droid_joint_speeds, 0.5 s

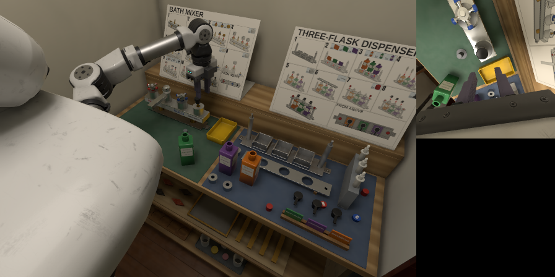R joints -47 104 79 87 76 101 68, 786 18 182, 1 0 -100, 94 -35 1, 36. Torso joints 604. Camera 97 -315 676, 66 30 -69, 40 -91 -1

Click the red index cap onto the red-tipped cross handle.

[0.30, 0.07, 0.02, 0.27, -0.12, -0.09, -0.81, 0.70, 0.000]
